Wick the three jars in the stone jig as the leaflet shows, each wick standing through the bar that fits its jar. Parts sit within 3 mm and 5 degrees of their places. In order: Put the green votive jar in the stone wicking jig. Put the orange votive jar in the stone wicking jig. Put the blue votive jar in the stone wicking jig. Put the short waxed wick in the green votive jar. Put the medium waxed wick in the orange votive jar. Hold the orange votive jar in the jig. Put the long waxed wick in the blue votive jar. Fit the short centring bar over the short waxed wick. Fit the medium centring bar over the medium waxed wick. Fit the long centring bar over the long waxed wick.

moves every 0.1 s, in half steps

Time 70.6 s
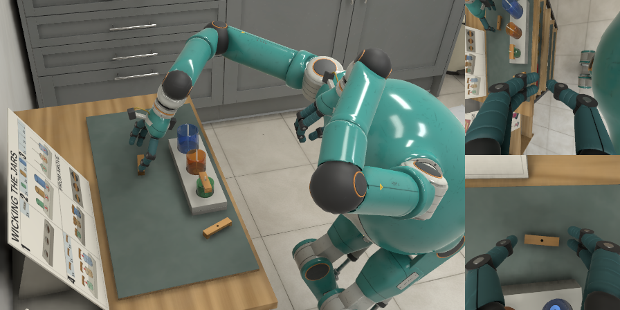C540 R450745549457590494472493596081t500450646i512548647m488549647e498698622 L552698513459589518589536526012t500515645i512486647m488485647e552665434

hold
R500512500
R499524499500502500500
R499530499
R500526500
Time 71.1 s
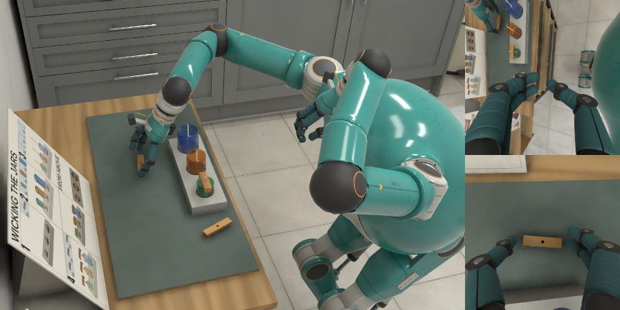C540 R449750548457590495473492596081t500450646i512548647m488549647e497699622 L552698512459589518589536526012t500515645i512486647m488485647e552665434

R500516500
hold
R500500500
hold
Rt500505500i500496500m500496500
R500504500t500512500i500489500m500489500
R500508500t500504500i500498500m500498500
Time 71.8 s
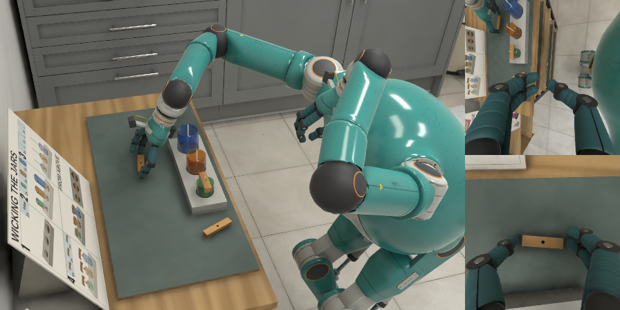C540 R449751548456590495473493596073t500454646i512545647m488545647e497700622 L552698513459589518589536526012t500515645i512486647m488485647e552665434

R500508500i500498500m500498500
Rt500503500i500496500m500495500
Ri500495500m500495500
hold
Rt500501500i500500499m500499500
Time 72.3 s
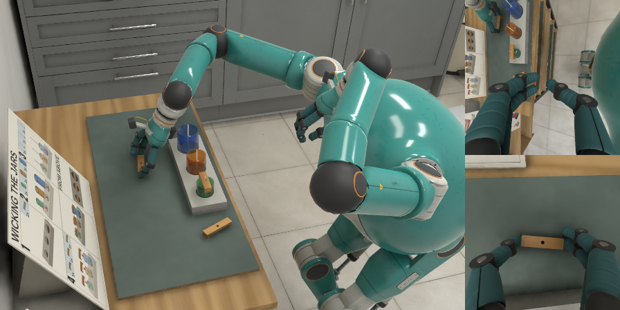C540 R449752548456590494473493596064t500458646i512538647m488541647e497701622 L552698512459589518589536526012t500515645i512486647m488485647e552665434

R500498500t500505499i500498499m500496499
R501476501t500508498i500496499m500494499
R503450500500498500500t500509499i500495500m500493499
R517424496499494501500t500509499i500494500m500490499
R532414494500492500500t500509499i500495500m500488499
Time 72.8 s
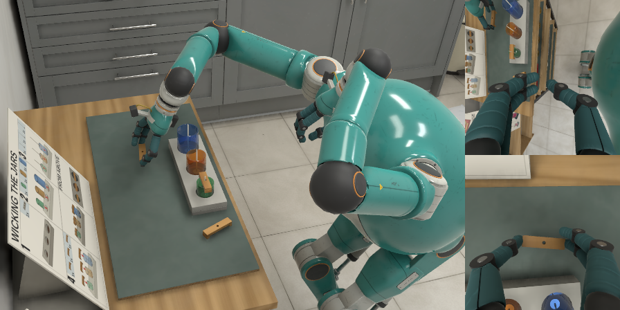C540 R452740548456590493470493595059t500461645i512533646m488542647e498697623 L552698513459589518589536526012t500515645i512486647m488485647e552665434

R555420490500492500500e510458504
R574436487500494500500t500507499m500490499
R586454486500494500500t500506499i500501500m500491499
R594468483500492500500t500505500m500492500
R597478483501492499500t500504500i500503500
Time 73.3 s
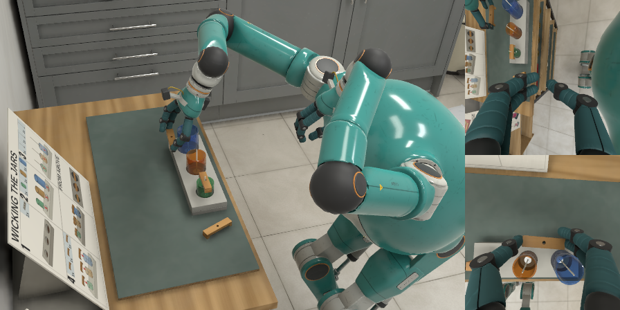C540 R474726545456589490464493593059t500461645i512532646m488542647e500689623 L552698513459589518589536526012t500515645i512486647m488485647e552665434

R596484484501492499500t500503500m500493500
R580494486499494499500m500492499
R558508490499496499500t500506499i500499500m500490499
R534516493501496499500t500507499
R515518495t500508499i500498500m500490499
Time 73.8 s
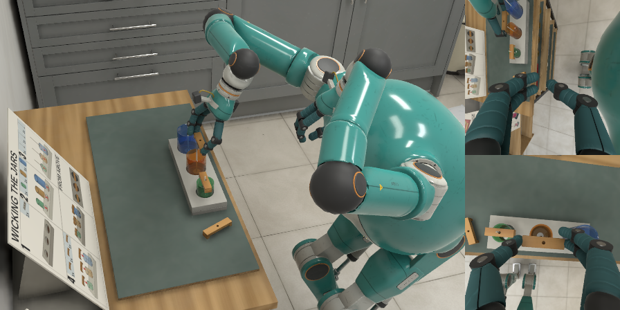C540 R490727542457590489459492591059t500461645i512533646m488541647e499687620 L552698513459589518589536526012t500515645i512486647m488485647e552665434

hold
R500504500t500507499m500491499
R500500500499500499500t500506499m500492499
Ri500501500
Rt500505500
Rt500504500m500492500
Ri500501500
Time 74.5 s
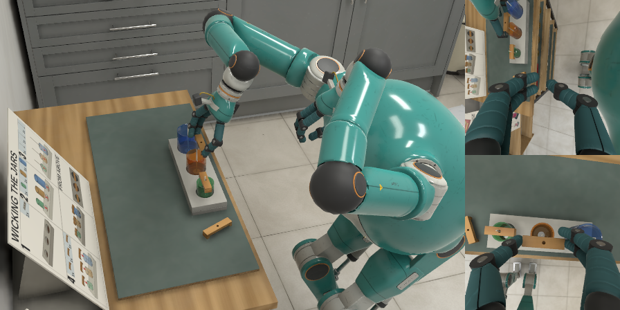C540 R490728542458590488459493591060t500460646i512533646m488541647e499687620 L552698513459589518589536526012t500515645i512486647m488485647e552665434

Rt500505499m500491499
Rt500507499i500499500m500490499
R496504499
R493506496
R493506496m500492499e500498500
R493506496
R493506496500498500500
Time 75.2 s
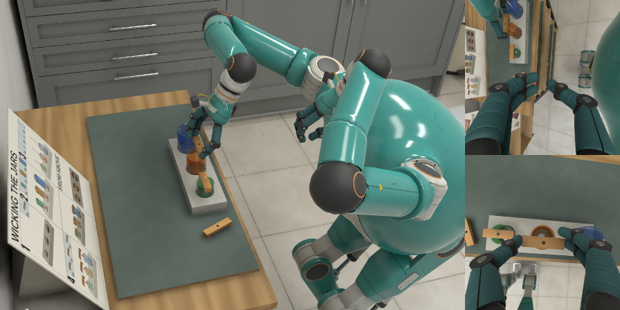C540 R489729541458590488459493591059t500461645i512532646m488542647e499687620 L552698513459589518589536526012t500515645i512486647m488485647e552665434

R494506495t500505499i500501500
R496506496t500505500m500492500
R499508499
R500510500
R499510501m500491499
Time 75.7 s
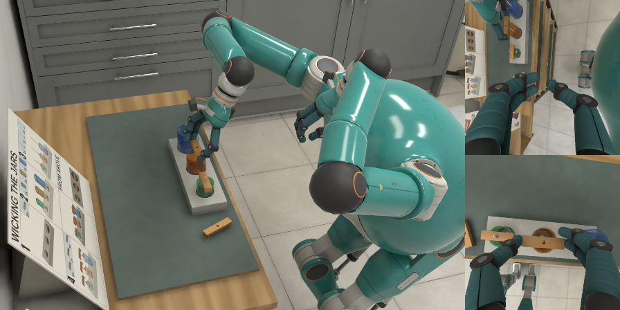C540 R488731540458590488458493591060t500460646i512533646m488542647e498689620 L552698513459589518589536526012t500515645i512486647m488485647e552665434

R499508501t500506499m500490499
R500508500
R500508500
R500508500m500491499
R499508501
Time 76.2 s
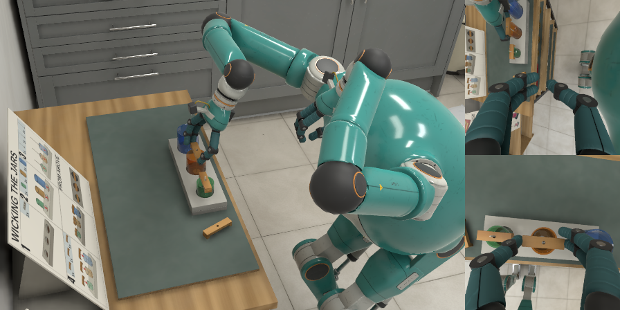C540 R487733540458590488458493591059t500460645i512533646m488541647e498690620 L552698513459589518589536526012t500515645i512486647m488485647e552665434

R500508500
R500508500
R500508500
hold
hold
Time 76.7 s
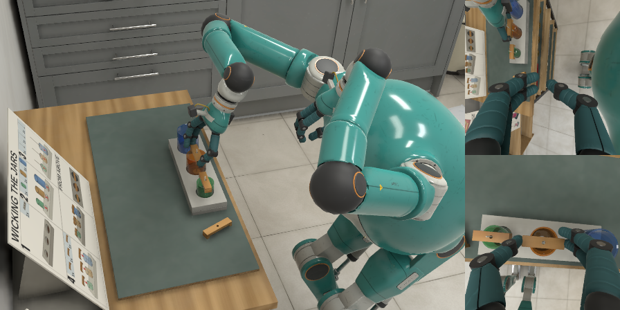C540 R487735540458590488458493591059t500460645i512533646m488541647e498691620 L552698513459589518589536526012t500515645i512486647m488485647e552665434

hold
R500502500t500503500m500496500
R500506500t500501500m500499500
Rt500498500i500502500m500501500
Rt500497500i500503500m500503500
Rt500496500i500505500m500504500
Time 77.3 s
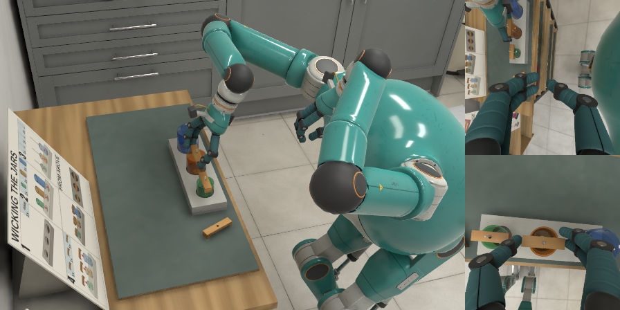C540 R487736540458590488458493591064t500458645i512534646m488544647e498691620 L552698513459589518589536526012t500515645i512486647m488485647e552665434

R499496499t500492500i500513500m500508500
R500478497500504500500i500513501m500506500
R501458496500508500500m500502500
R506454481500518500500
R512462463500530500500i500502500e483468430
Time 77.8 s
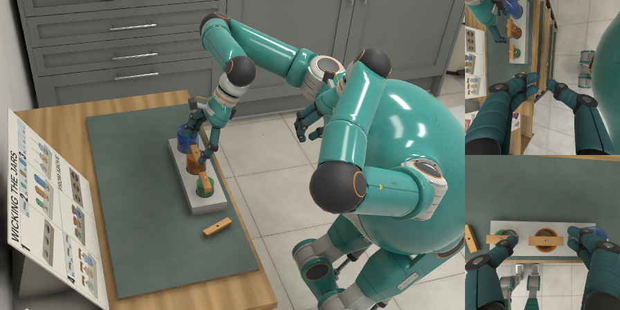C540 R488728538457590492468493594080t500451645i512548647m488549647e497688616 L552698513459589518589536526012t500515645i512486647m488485647e552665434

R516482450500536500500e485460413
R517498443500536500500e493452410
R519508441499536501500e502450409
R517512443499536501500e507454412
R517514443500534500500e507470412
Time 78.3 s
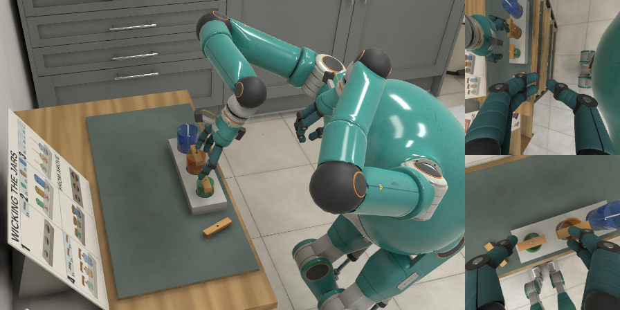C540 R493729523457590507501493600080t500451645i512548647m488548647e496676592 L552698513459589518589536526012t500515645i512486647m488485647e552665434

R519516441500534500500e511474410
R517518443499536501500e516478414
R517514443499536501500e517488416
R519514444500534500500e515502421
R517516443500534500500e518508421
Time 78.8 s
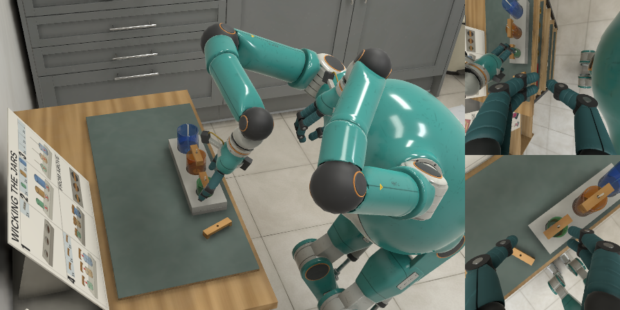C540 R498733508461590521534493594080t500451645i512548647m488548647e500672569 L552698513459589518589536526012t500515645i512486647m488485647e552665434

R516520444497534500500e522506425
R517524445499536501500e531498428
R515528451499534501500e529504432
R512534457499532499500
R509536470499528499500
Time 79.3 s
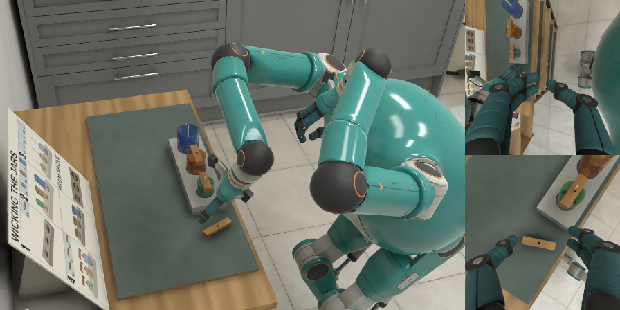C540 R502740495470590532562493578080t500451645i512548647m488548647e506674550 L552698512459589518589536526012t500515645i512486647m488485647e552665434

R505534483499522501500
R502526491499516501500
R500516497500510500500
R500508500
hold
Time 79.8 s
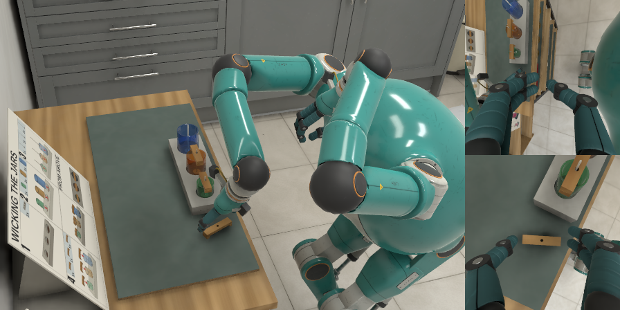C540 R502745493473590535570493571080t500451645i512548647m488548647e507679545 L552698513459589518589536526012t500515645i512486647m488485647e552665434

hold
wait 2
R500508500t500496500i500504500m500504500
R499514501
R499518501m500503500
R499518501
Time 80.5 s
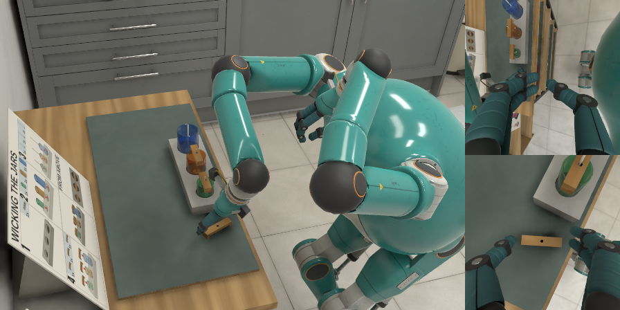C540 R502748493473590535570493571087t500447646i512551647m488552647e507680545 L552698513459589518589536526012t500515645i512486647m488485647e552665434

R500518500
R500516500
R499510499
hold
R500500500
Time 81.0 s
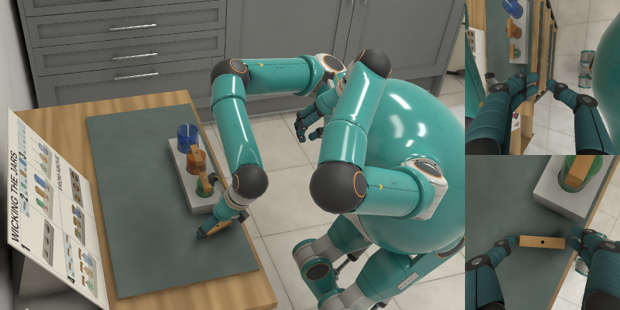C540 R502751493473590535570493571087t500447646i512552647m488552647e506682544 L552698513459589518589536526012t500515645i512486647m488485647e552665434

R500500500499498499500
R500500500
hold
Rt500507500i500496500m500496500
R500504500i500489500m500489500
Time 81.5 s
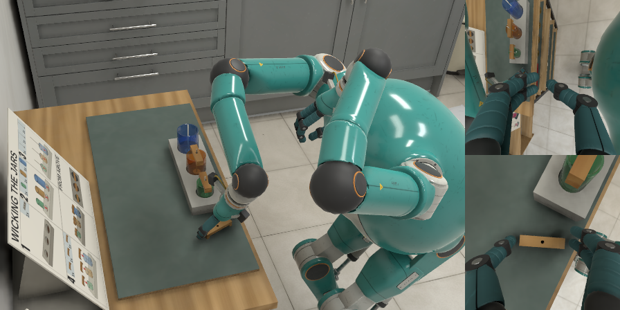C540 R502751493474590534569493572083t500450646i512550647m488550647e506682545 L552698512459589518589536526012t500515645i512486647m488485647e552665434

R500508500
Rt500502500i500496500m500495500
R500502500t500497500i500497500m500501500
Rt500499500m500498500
Rt500504500i500496500m500495500
Rt500510499i500492499m500491499
R500496500m500491499
